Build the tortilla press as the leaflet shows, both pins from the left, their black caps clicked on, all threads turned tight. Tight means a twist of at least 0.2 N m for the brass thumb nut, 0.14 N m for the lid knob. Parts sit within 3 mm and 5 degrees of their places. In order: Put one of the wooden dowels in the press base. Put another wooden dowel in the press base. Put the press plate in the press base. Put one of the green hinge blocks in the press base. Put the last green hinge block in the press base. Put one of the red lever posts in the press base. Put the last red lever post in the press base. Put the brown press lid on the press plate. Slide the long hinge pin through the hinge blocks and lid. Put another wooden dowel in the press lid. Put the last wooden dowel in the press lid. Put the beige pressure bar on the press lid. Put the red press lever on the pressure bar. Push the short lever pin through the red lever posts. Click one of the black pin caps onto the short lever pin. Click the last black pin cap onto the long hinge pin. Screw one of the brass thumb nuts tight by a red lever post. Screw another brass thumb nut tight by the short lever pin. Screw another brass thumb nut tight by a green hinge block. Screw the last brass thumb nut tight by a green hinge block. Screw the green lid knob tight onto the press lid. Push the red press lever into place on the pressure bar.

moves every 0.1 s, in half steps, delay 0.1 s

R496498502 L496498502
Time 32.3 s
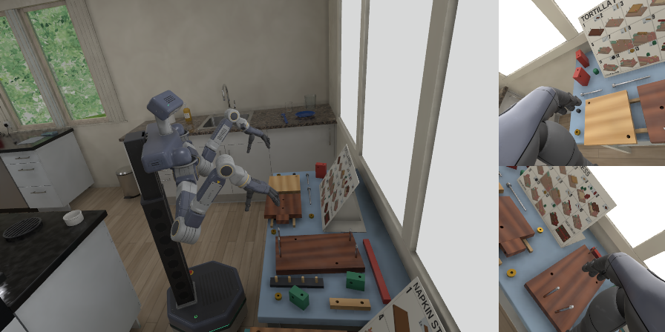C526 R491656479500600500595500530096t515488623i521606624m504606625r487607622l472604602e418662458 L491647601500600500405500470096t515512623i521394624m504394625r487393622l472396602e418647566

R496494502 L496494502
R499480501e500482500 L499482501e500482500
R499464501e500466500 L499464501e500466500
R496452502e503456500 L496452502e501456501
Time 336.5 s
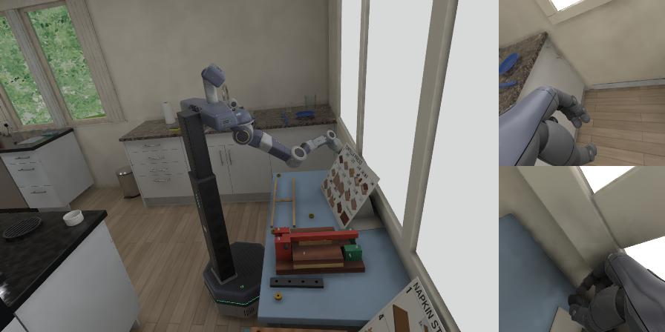C526 R622702619501595470600497496006t515532624i515561625m507545563r490542556l478542551e539655580 L480667749500599483412492454030t515476624i524431626m506430625r490460566l479461560e388650734

R511412532529498519500 L575546494455466501500
R499414535530496518500 L573544493455466501500
R490412543530494518500 L575544494458468501500
R464436540525496521500 L564540497463474501500
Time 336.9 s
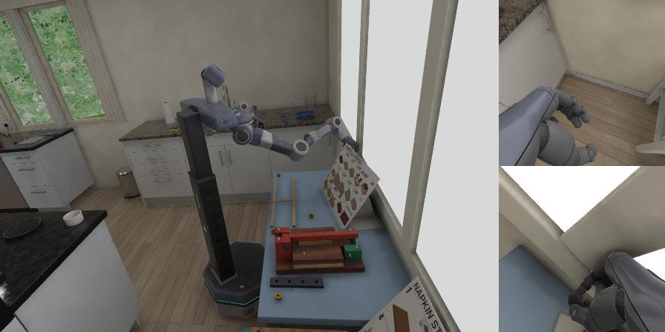C526 R622681628489599494599511499006t515532624i515561625m507545562r490542556l478542551e544645582 L499678746507585448427469439030t515476624i524431626m506430625r490460566l479461560e406655738

R439454538523498519500 L544528495475482501500e534508502
R417464532523498516500 L518510495487490499500
R407470528522498512500
R407476528519498512500e484530488
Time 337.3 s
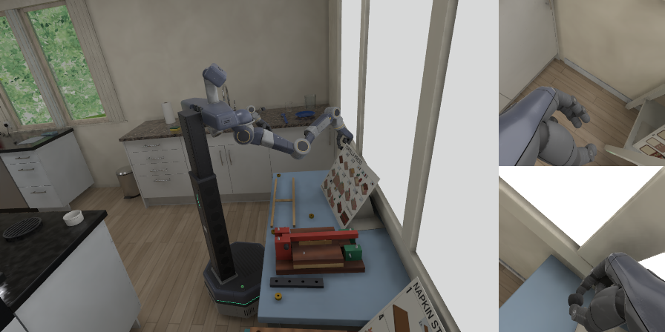C526 R611673637477597509597522504006t515532624i515561625m507545562r490542556l478542551e543647581 L508683745513575435435457437030t515476624i524431626m506430625r490460566l479461560e411656738

R410480530519498515500e486526492
R417482532519498515500
R423484529517500511500
R437488523514500508500
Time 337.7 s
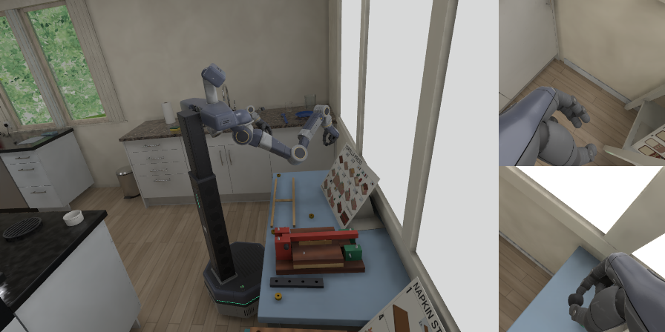C526 R590667645468592524595530510006t515532624i515561625m507545562r490542556l478542551e538656579 L507683745514575435435458437030t515476624i524431626m506430625r490460566l479461560e411656738

R454490514510500507500
R475494506
hold
R499500499
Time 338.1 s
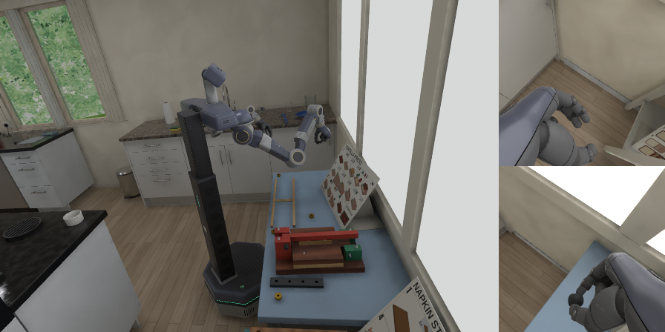C526 R582665649465589530594533511006t515532624i515561625m507545562r490542556l478542551e537658580 L507683745514575436435458437030t515476624i524431626m506430625r490460566l479461560e411656738

R500500497501498501500
hold
R497498497500500500500
hold
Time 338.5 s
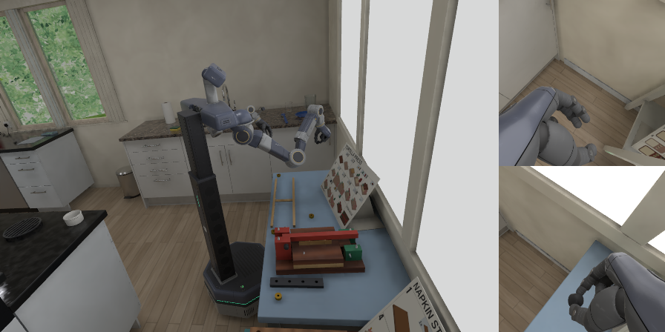C526 R582665649464589530593534512006t515532624i515561625m507545562r490542556l478542551e537658580 L507683745514575436435458437030t515476624i524431626m506430625r490460566l479461560e411656738

L499500499
B499496498
B496490493
B493483488
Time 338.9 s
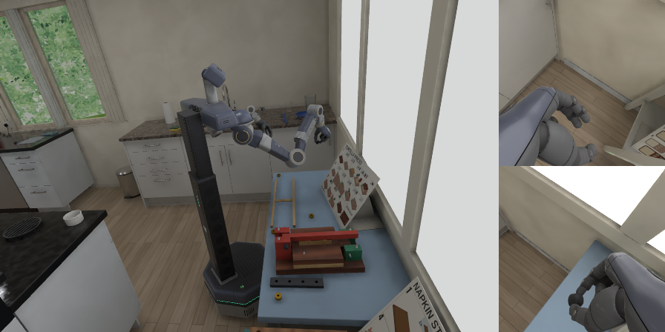C526 R582665648465589529594534511006t515532624i515561625m507545562r490542556l478542551e537658577 L508683744514575435434458437030t515476624i524431626m506430625r490460566l479461560e412656736

B490477484
B488470480
B485464476
B483458472
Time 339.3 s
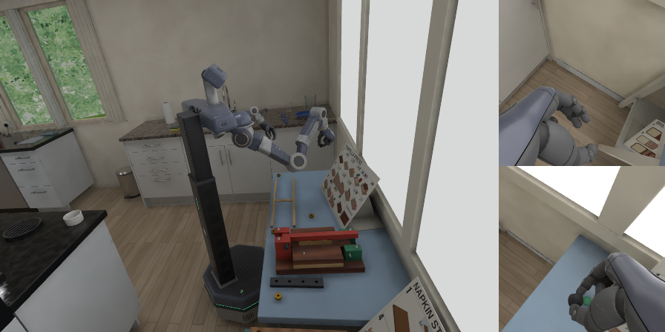C526 R585665627466589531594534506006t515532624i515561625m507545562r490542556l478542551e536658557 L516683727510575435431458441030t515476624i524431626m506430625r490460566l479461560e421656723

R500500497 B481453468
B479449465
B476445462
B475442459
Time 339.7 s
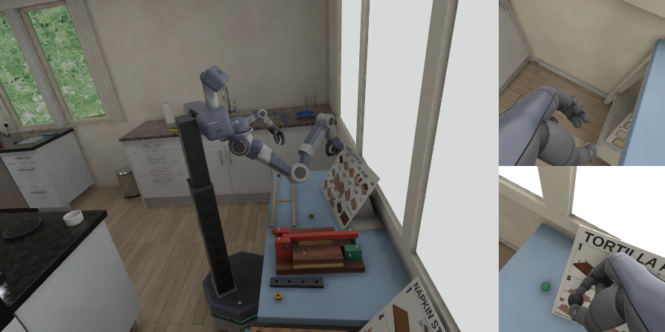C526 R588666589469589535594534497006t515532624i515561625m507545562r490542556l478542551e532658523 L530683696503575434426458448030t515476624i524431626m506430625r490460566l479461560e435656700

B474439457
B472436456
B471435456
B472434455
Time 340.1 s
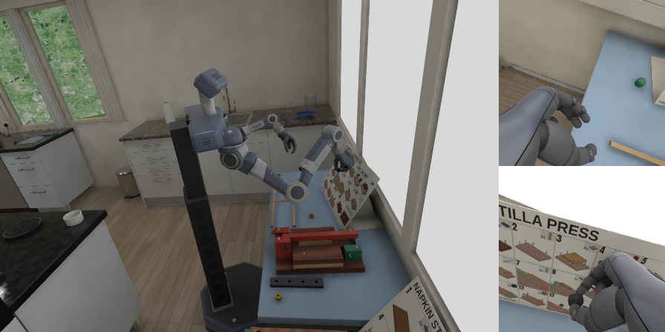C526 R587665545474589538593534486006t515532624i515561625m507545562r490542556l478542551e525658491 L541683658496575434420458457030t515476624i524431626m506430625r490460566l479461560e446656677

B472435454
B472435455
B472437456
B473438458
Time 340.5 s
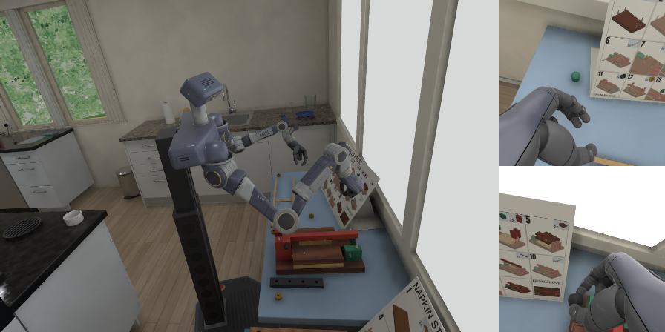C526 R577666487480589542590534472006t515532624i515561625m507545562r490542556l478542551e505658438 L549683605486575436415458470030t515476624i524431626m506430625r490460566l479461560e459656635

B475441460
B477445462
B478449464
B480453468
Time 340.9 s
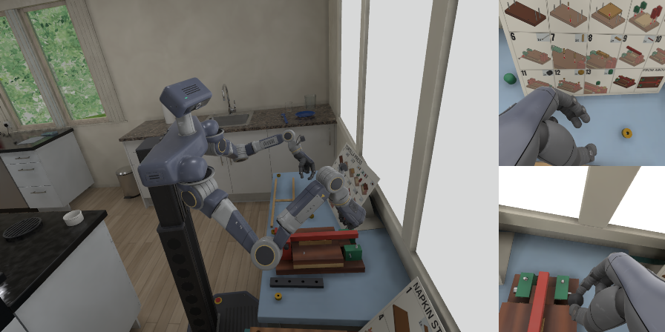C526 R565665447484589544586534463006t515532624i515561625m507545562r490542556l478542551e491658411 L550683568479575438412458479030t515476624i524431626m506430625r490460566l479461560e463656612

B483458472
B485464475
B488470479
B491476484
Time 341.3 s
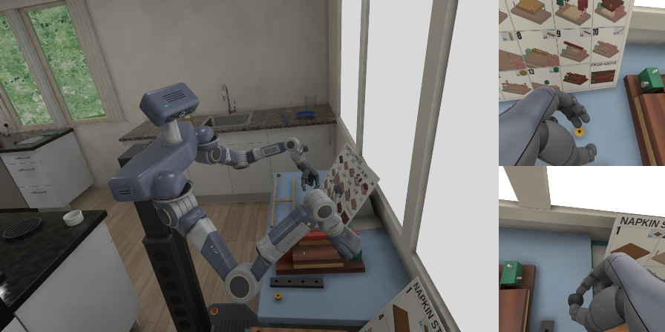C526 R551665416488588545583534455006t515532624i515561625m507545562r490542556l478542551e475658387 L547683537473575440410458487030t515476624i524431626m506430625r490460566l479461560e465656589

B493483488
B496490493
hold
hold
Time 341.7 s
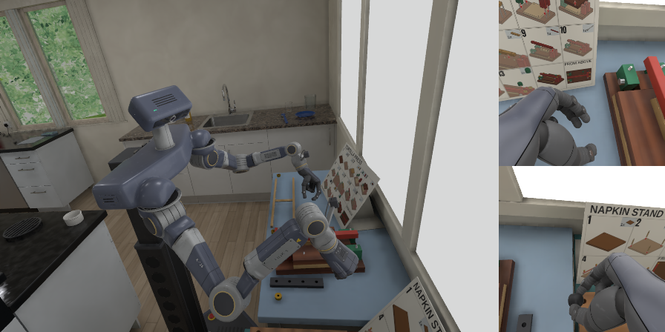C526 R545666403490588546581534452006t515532624i515561625m507545562r490542556l478542551e467658377 L546683524471575441410458490030t515476624i524431626m506430625r490460566l479461560e465656579

hold
hold
hold
hold
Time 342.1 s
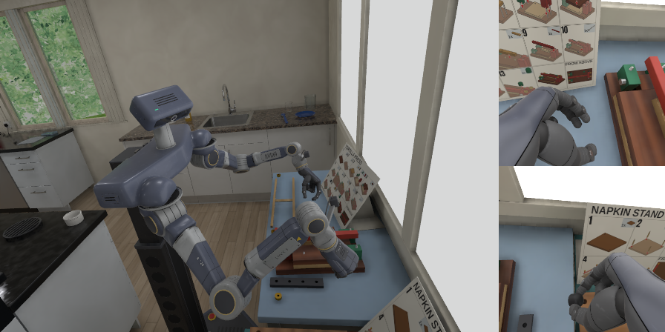C526 R545665404490589545581534452006t515532624i515561625m507545562r490542556l478542551e467658377 L546683526471575441410458490030t515476624i524431626m506430625r490460566l479461560e465656579

hold
hold
hold
R507512513507500498500 L514512486489490509500
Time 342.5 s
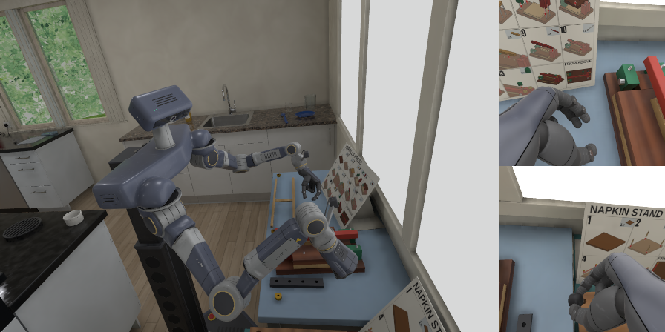C526 R545665403490589545581534452006t515532624i515561625m507545562r490542556l478542551e467658377 L546683525471575441410458490030t515476624i524431626m506430625r490460566l479461560e465656579

R515528525516500498500 L530526471479480519500
R525546538525498497500 L544538459471474525500
R532556547531498496500 L551544455465470528500
R535560553534498496500 L551546452464468532500
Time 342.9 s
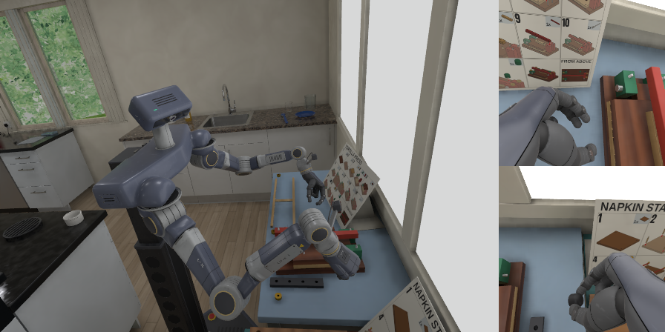C526 R549671409491583555582537456006t515532624i515561625m507545562r490542556l478542551e467662380 L552688519471563428417446486030t515476624i524431626m506430625r490460566l479461560e470658574

R534560554532498495500 L553546451464466532500
R534562554534498494500 L551546449465466531500
R534562554535498495500 L547544451467468529500
R535562553534500496500 L534538452475474520500
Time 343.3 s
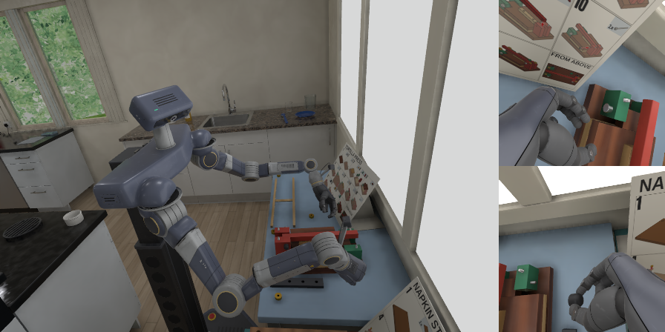C526 R557684421492567574584544469006t515532624i515561625m507545562r490542556l478542551e466668388 L564697508479534408437424486030t515476624i524431626m506430625r490460566l479461560e479662563

R537562554532500495500 L519530454485484513500e519504468
R535562556534498494500 L506520464492492506500
R534560554532498495500 L499512475
R528552552528500496500
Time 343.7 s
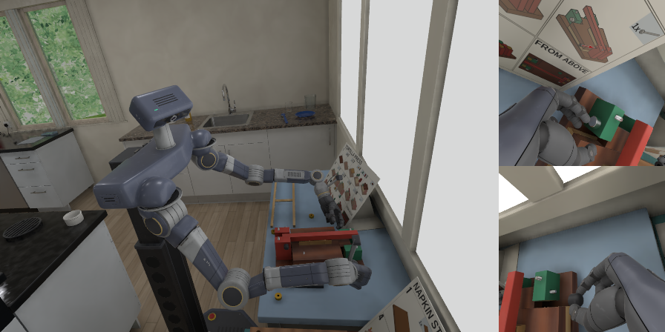C526 R566697434492547588586548482006t515532624i515561625m507545562r490542556l478542551e468670396 L570704498489518402448415490030t515476624i524431626m506430625r490460566l479461560e483663555

R521542548521500495500 L497500497
R511530541511500497500
R505518532
R499508518
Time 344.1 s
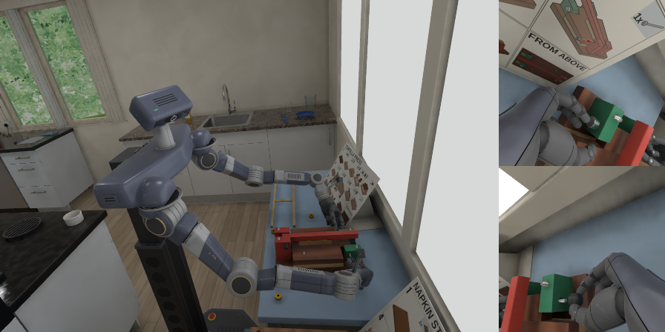C526 R571707444492532594587549491006t515532624i515561625m507545562r490542556l478542551e473668403 L570705496489518402448415490030t515476624i524431626m506430625r490460566l479461560e483664555

hold
hold
hold
R496496502 L497498494
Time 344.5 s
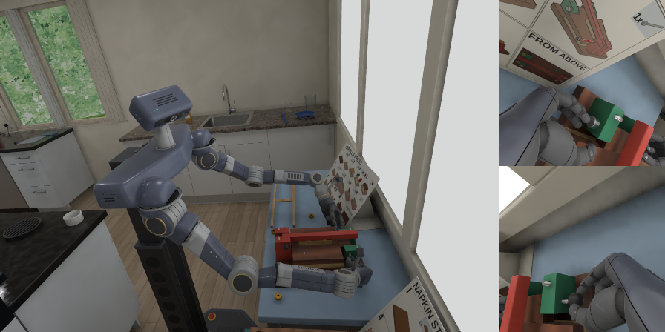C526 R571708447493532594587548490006t515532624i515561625m507545562r490542556l478542551e474668404 L570705496489519402448415490030t515476624i524431626m506430625r490460566l479461560e483664555

R496496504 L497498492
R497496506 L494500492503500500500
R497496506 L494500494
R497496509 L497498497500500500500
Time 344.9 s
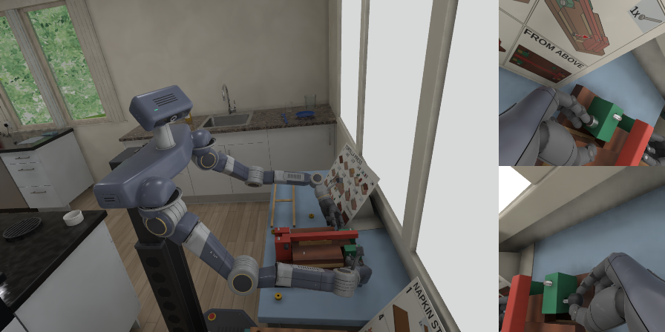C526 R571708448493532594587549490006t515532624i515561625m507545562r490542556l478542551e474668405 L569705495489520403448415489030t515476624i524431626m506430625r490460566l479461560e482664554

R497498509
R497498511
R497498511
hold
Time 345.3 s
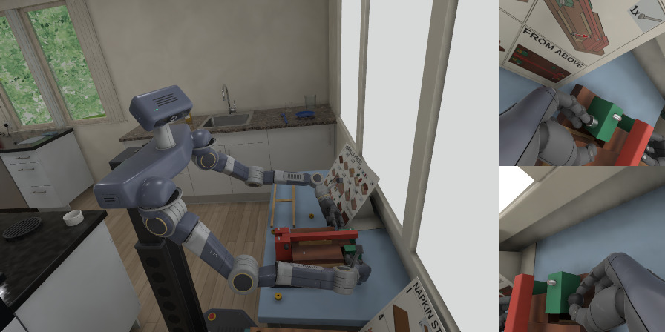C526 R571708450492532594587549490006t515532624i515561625m507545562r490542556l478542551e474669405 L569705495489519403448415489030t515476624i524431626m506430625r490460566l479461560e483664554

hold
R497496500
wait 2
R497498500
hold
L496498496i500500499
hold
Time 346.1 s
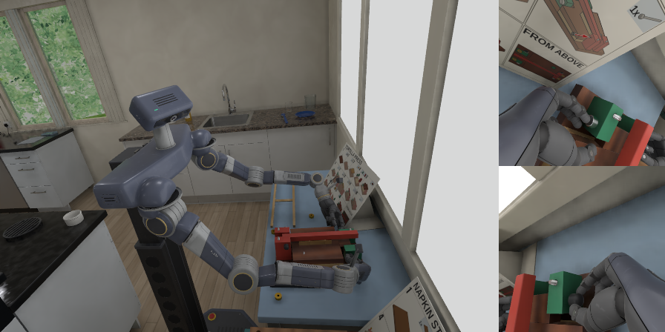C526 R571708450493532594587549490006t515532624i515561625m507545562r490542556l478542551e474669406 L569705495489519403448415489030t515476624i524431626m506430625r490460566l479461560e483664554

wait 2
Rt501507498i501493498
Rt499500500i500499500
Rt500498500i500501500 Li500500501
Rt500497500i500503500
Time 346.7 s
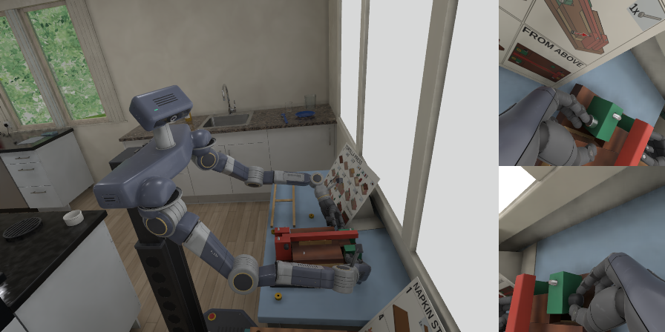C526 R571708450493532594587549490008t515531624i515562626m507545563r490542556l478542551e474669406 L569705495489519403448415489030t515476624i524431625m506430625r490460566l479461560e482665554

Rt501497500i500504500
Rt501495500i500506500m500500502r500499502l500499501
Rt500496500m500497504r501497503l501497503
Rt500497500m500498507r500498506l500499504
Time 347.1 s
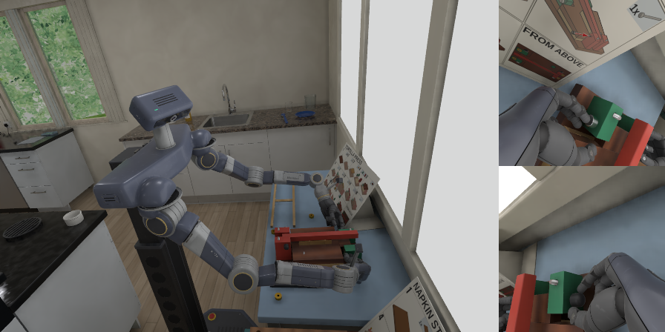C526 R571708451493532594587549490015t515527624i515567626m507545564r490542557l478541551e474669406 L569705495489519403448415489030t515476624i524431626m506430625r490460566l479461560e482665554

Rm500499507r500499504l500499503
Rm499500506r500500503l501500506
R496498490m499501504r500500502
R495498476m500500502r500500502 Li499500500
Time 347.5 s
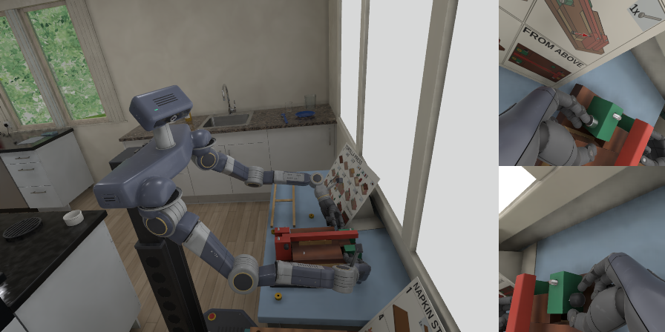C526 R571708451492532594587549490016t515525624i515570626m506543572r490540562l479539557e474669406 L569705495489519403448415489030t515476624i524431626m506430625r490460566l479461560e482665554

R489496471m500501502r500500502
R481490476r500500502
R474490489r500500502e477516484
R472490501 L496498499i501499500
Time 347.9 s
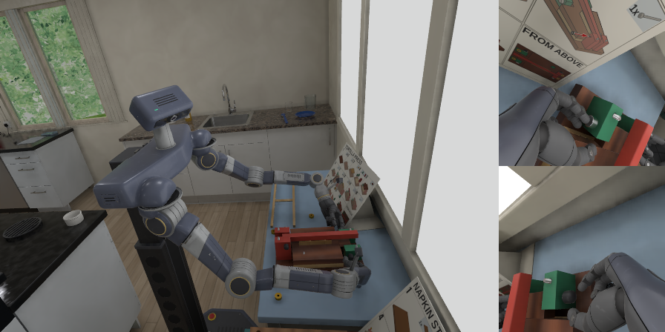C526 R569707446493532594587548490015t515527624i515570626m506544574r490540565l479540559e472670403 L569705495489519403448415489030t515476624i523431625m506430625r490460566l479461560e482665554

R478490506t499495501
Rt499492502r500500501
R492496506t499490502
Rt499488503
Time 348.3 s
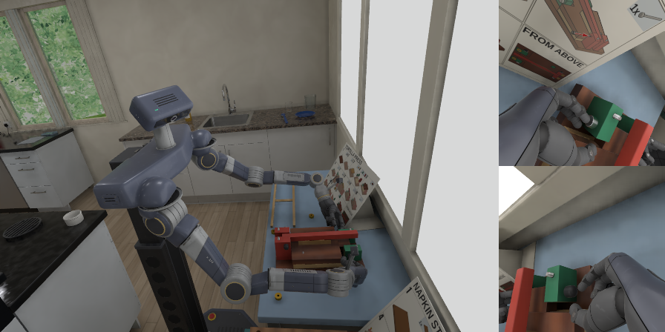C526 R567705446493532594587548490009t515532623i515570626m506544574r490540566l479540559e468673402 L569705495489519403448415489030t515476624i524431625m506430625r490460566l479461560e482665555

Rt499486503
R490500507t499484503
R488500513t499483502 L496496499
R486500517t500481502
R486500520t500480502 L493496496
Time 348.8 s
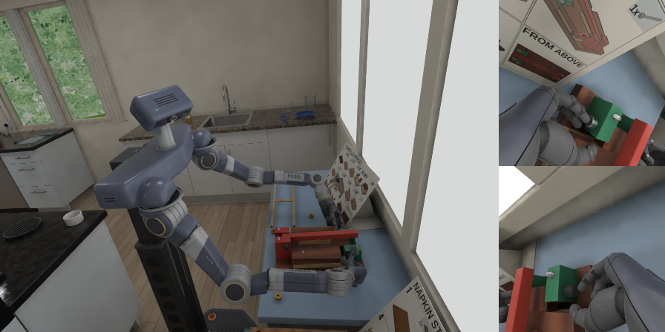C526 R566705446494532594587548489010t515532623i515570626m506544574r490540566l479540559e467674402 L569705495489520403448415489031t515476624i524430625m506430625r490460566l479461560e482665555

R486500523t500478502 L491496489
R485500527t500477503 L488498483
R484500529t500475503 L488498480
R484502529t501474503 L488498480497504500500i500502500
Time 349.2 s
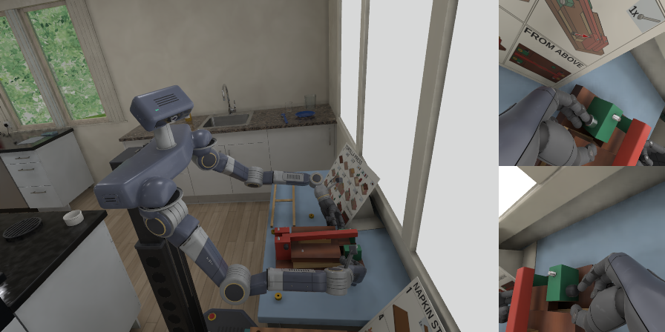C526 R566705447494532594587548489011t514530623i515570626m506544574r490540566l479540559e466674402 L569705495491520402448415488031t515476624i524429625m506430625r490460566l479461560e481665555

Rt501494500
Rt500511499i500497500 L490498482i499503500
R492504520501496501500t500515499 Li499504500
Ri501496500 Li499505500
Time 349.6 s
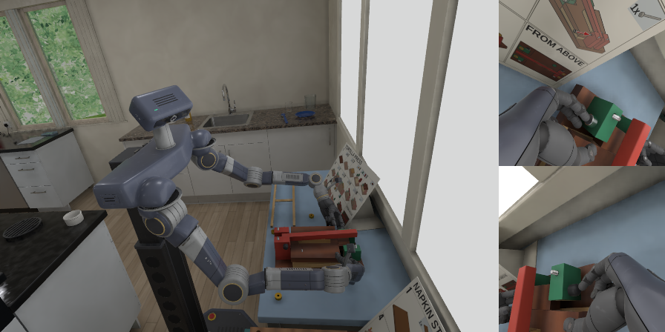C526 R565705448495533594587548488024t515519625i514571625m506544574r490540566l479540559e465675402 L569704495491520402448416488031t515476624i524428625m506430625r490460566l479461560e481666555

R488502522 L490496479
R482502527t500502500i501497500 L488494472i499505500
R481500532i501496500 L486492468
R482500533
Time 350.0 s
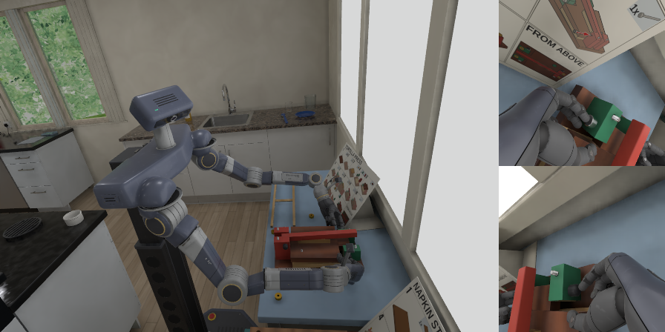C526 R565705448496533594587548487019t515523625i514572625m506544574r490540566l479540559e465676402 L569704494492520402448416487031t515476624i523429625m506430625r490460566l479461560e481666555

Li500506500
Ri502493499
hold
R487502534i502492499 L485496466i500506499
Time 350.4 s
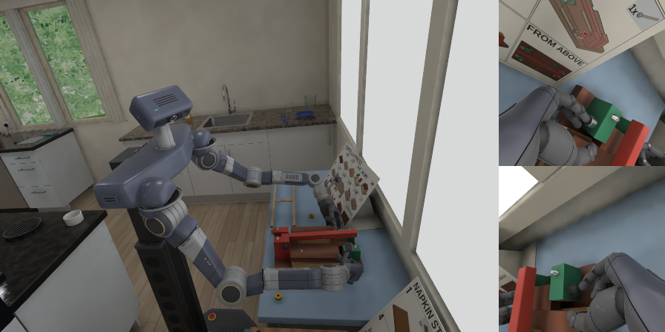C526 R565705448497533594587548486019t515524625i514572625m506544574r490540566l479540559e464676402 L569704494492521402448416486031t515476624i523430626m506430625r490460566l479461560e480666556

R481502540 L483494459i500506499
R477500547i502492500 L480492454
R476500554i503491500 L479492450
R476500557 L479492444i500507500
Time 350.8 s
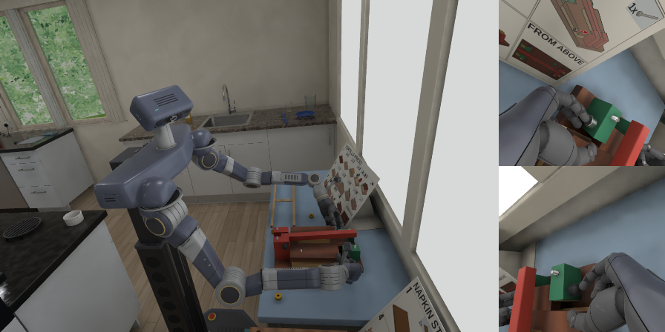C526 R564705448498534594587547485020t515524625i514573625m506544574r490540566l479540559e463677403 L569704494493521403448416485031t515476624i524429625m506430625r490460566l479461560e480666556

Ri503488499 Li500508500
Ri503486499 L480494445i500509500
Ri504485498 Li500510500
Ri504485498
Ri504484498 Li500511500
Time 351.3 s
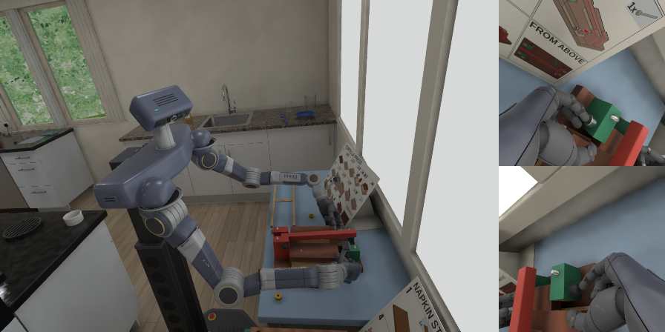C526 R564705448500535594586547483020t515524625i514573625m506544574r490540566l479540559e461678403 L568704494495522403449416483031t515476624i523429625m506430625r490460566l479461560e479667556

Ri504484498
R484502551i504484498 L483494451i500511499
R490504537i504483498 L488498464
R496504524 L494500478
R499504513 L497500489i500511498
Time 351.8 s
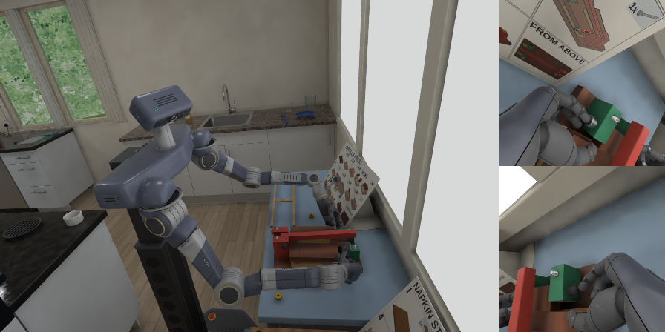C526 R564705448498534594586548484018t515524625i514570626m506544574r490540566l479540559e462677403 L569704494494522403449416485031t515476624i524430626m506430625r490460566l479461560e479666556

R500500506 L498498496
R497498500 L497498500i500506499
R497498497i501497499 L497498503i499501500
Ri499505501 L499498504i500498500
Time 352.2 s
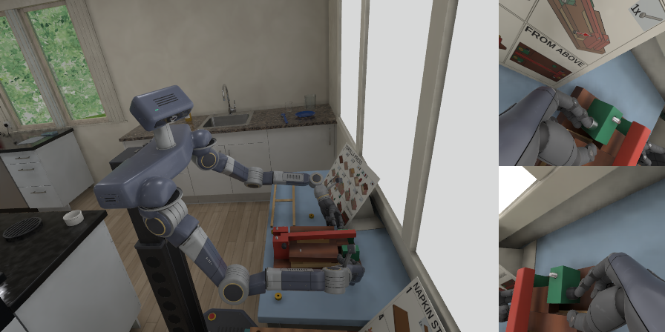C526 R565706448494532594587548489012t515524625i518557624m506544574r490540566l479540559e466675402 L569705495489519402448415489026t515476624i524440624m506430625r490460566l479461560e482665554

R500500497i498511502 Li500493501
Ri497511502 Li500492501
Ri498508501
Li500497500
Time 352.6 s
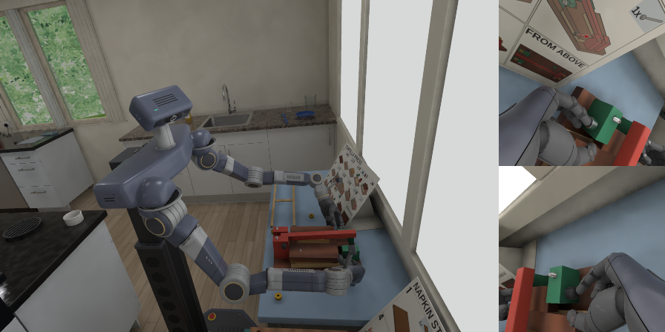C526 R565706447493532594587549490016t515524625i516565625m506544574r490540566l479540559e467674402 L569705495489519402448415490028t515476624i524434625m506430625r490460566l479461560e482665554

R506506500500504500500
R516514501500506500500t500505500i500496500
R514512511500506500500t500508500i500494500
R508506524i500494500
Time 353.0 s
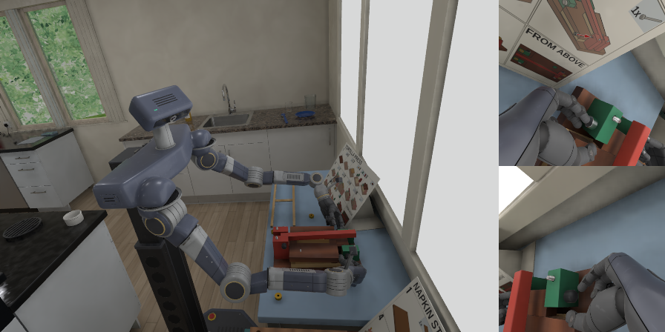C526 R567707447495532595587549488017t516524625i515568626m506544574r490540566l479540559e468673403 L569704495489519402448415490030t515476624i524431625m506430625r490460566l479461560e482665554

R500500520t500506500i500493500
R497498509t500501500i501493500
Rt500503499i500497499
Rt501509497i501492497m500500499r500500499l500500499
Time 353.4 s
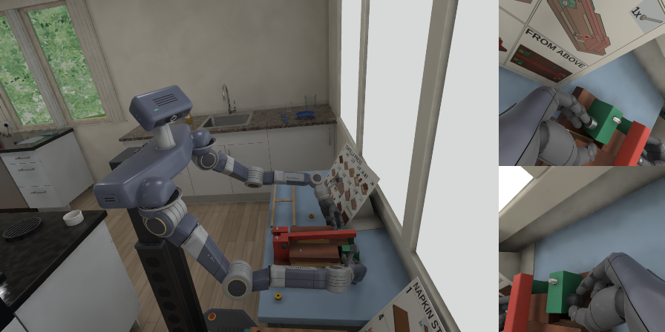C526 R569708451496532595586549487008t515530625i516562627m506544574r490540566l479540559e469673405 L569704495489519402448415490030t515476624i524431625m506430625r490460566l479461560e482665554

Rt502514495i502488495m500500497r500500497l500500497
Rt502517495i503485495
R497498497m500500497r500500497
R497498494m500500497r500500497l501500498
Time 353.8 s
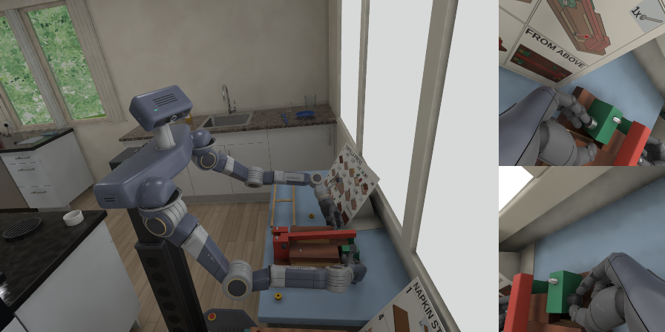C526 R569708451496532595586549487006t515531624i516561625m506544572r490540564l479540557e468673405 L569705495489519402448415490030t515476624i524431625m506430625r490460566l479461560e482665554

R497498492t501513496i501487495m500500497l501501498
R497498492t501509498i500491497m500500497r500500497l501501498
R498498493t501507498i500493498m500500497r500500497l500500498
R497498494t501508498i501492498m500500497r500501498l500500498
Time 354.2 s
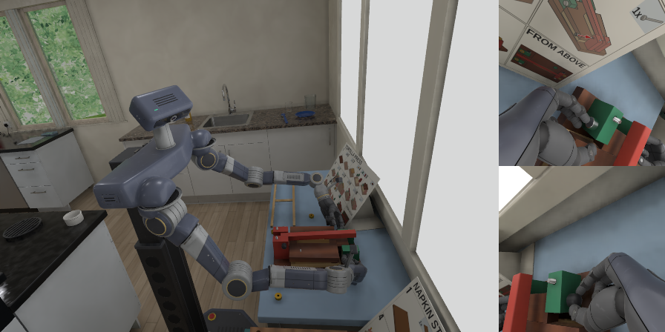C526 R568708450496532595586549487006t515531624i516561625m506544568r490540561l479540555e468673404 L569705495489519402448415490030t515476624i524431625m506430625r490460566l479461560e482665554

Rt501510497i501491497m500500497r500501498
Rt501511497i502489497m500500497l500501498
Rt501513496i502487496m500501498r500501498
R499498499t501515495i502486495m500501498 L497494506
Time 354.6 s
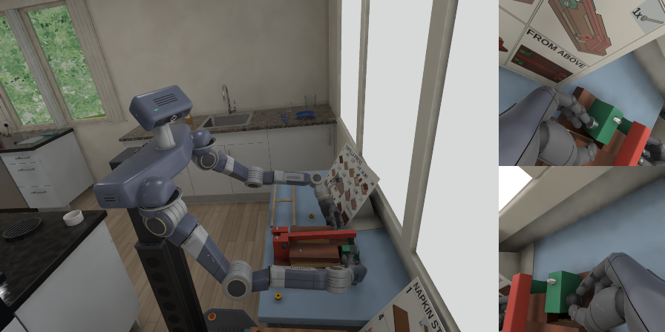C526 R568708450496532595586549487007t515531624i516561626m506544564r490541558l479541552e468673404 L569705496489519402448415490030t515476624i524431625m506430625r490460566l479461560e482665554

R500498503i502485495r499501499l500501499 L498492517e506488508
Rr499501499 L498488523
L499488524
L499490521
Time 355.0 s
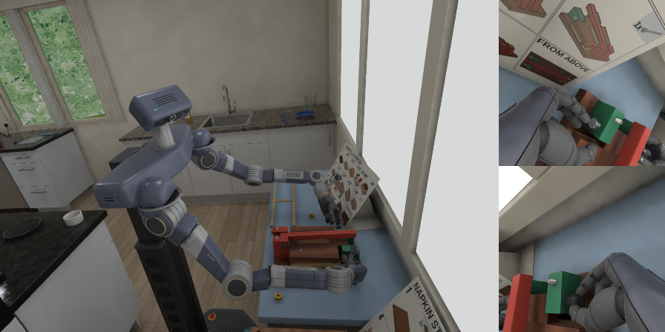C526 R569708450496532595586549487007t515531624i515561625m506545563r490542556l478542551e469673405 L569703499489519402448415490030t515476624i524431625m506430625r490460566l479461560e482664556

Rt502514496i502488496r500501499 L499490521
Rt501509498i501492498 L499492513
Rt501507498i501494498r500501500 L499496504
Rt501508498m500499501r500500501l500499501
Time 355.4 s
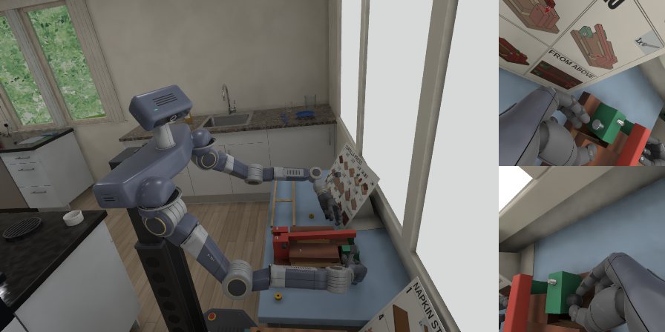C526 R569708450496532595586549487007t515531624i515561626m506545563r490543556l478542551e469673405 L570702503489519402448415490030t515476624i524431625m506430625r490460566l479461560e482663557

Rm500499502
Rr500500501
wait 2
R500498500
Rt501505499i500496499
R500498500t500501500i500499500
